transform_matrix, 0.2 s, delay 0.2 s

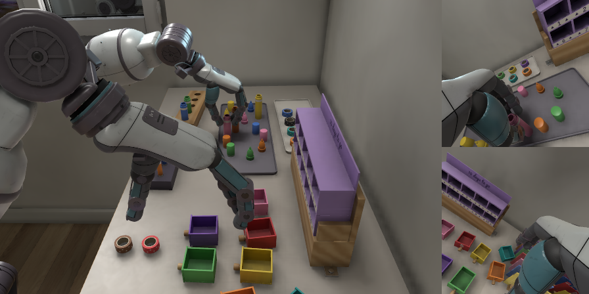R 684 -154 229, 0 0 -100, 100 0 0, 119, tips 21 -14 152, 30 130 154, 6 130 155. L 727 376 76, 2 1 -100, -98 -21 -2, 20, tips 22 -38 153, 33 -79 154, 9 -78 154. Base. Camera 752 -498 554, -4 83 -55, 100 2 -4
right matrix: 0.000 1.000 0.000 0.684 1.000 0.000 0.000 -0.154 0.000 0.000 -1.000 0.229; gripper: 0.119; thumb: 0.021 -0.014 0.152; index: 0.030 0.130 0.154; middle: 0.006 0.130 0.155
left matrix: 0.212 -0.977 0.024 0.727 -0.977 -0.212 0.006 0.376 -0.001 -0.024 -1.000 0.076; gripper: 0.020; thumb: 0.022 -0.038 0.153; index: 0.033 -0.079 0.154; middle: 0.009 -0.078 0.154
base: 0.000 0.000 0.000

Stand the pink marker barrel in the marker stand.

right matrix: 0.000 1.000 0.000 0.684 1.000 0.000 0.000 -0.154 0.000 0.000 -1.000 0.228
left matrix: 0.212 -0.977 0.024 0.727 -0.977 -0.212 0.007 0.376 -0.002 -0.025 -1.000 0.074; gripper: 0.015; thumb: 0.021 -0.037 0.153; index: 0.033 -0.072 0.154; middle: 0.009 -0.076 0.154
